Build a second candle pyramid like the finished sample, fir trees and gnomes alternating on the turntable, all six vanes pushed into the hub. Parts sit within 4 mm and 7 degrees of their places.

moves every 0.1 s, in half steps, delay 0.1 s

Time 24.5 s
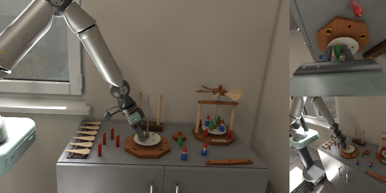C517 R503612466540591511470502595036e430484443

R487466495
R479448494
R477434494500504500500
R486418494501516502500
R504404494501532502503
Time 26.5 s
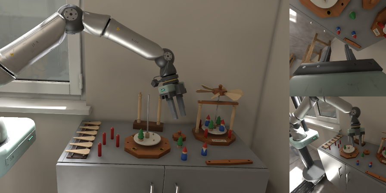C517 R538586456530591472568500573042e436499460

R510600497
R511582495
R512558492
R508530494
hold
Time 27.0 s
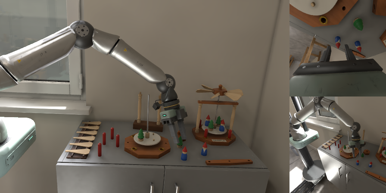C517 R541608454530591472568500573042e444511462

hold
hold
R505514496
R510530488
R515544486
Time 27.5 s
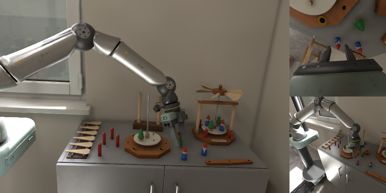C517 R542611453530591472568500573042e445513462

R517548485
R515540486
R511528490
R505516496
R501508497500500500460
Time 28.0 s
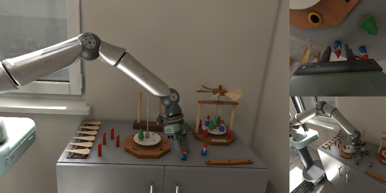C517 R546621450530591472568500573042e450521460

R499502498500500500460
R500500500500500500460
hold
R500498500
R500484500
R498468501500504500500
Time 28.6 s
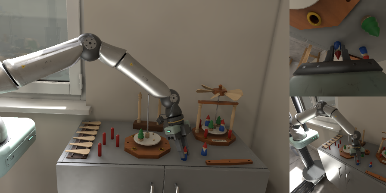C517 R546621450530591472568500573022e451521460

R488462503501526502500
R478468506501548502500
R473478509500558500500
R471486510500564500500
R469488510500566500500
